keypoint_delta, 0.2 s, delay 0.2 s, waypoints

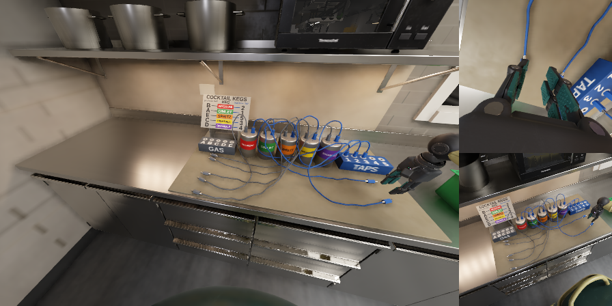R 690 495 434, 2 98 18, -4 -18 98, 36. Base. Camera 603, 0 60 80, 100 0 0

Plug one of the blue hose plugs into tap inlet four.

R500522508505496465482512464 B500500500
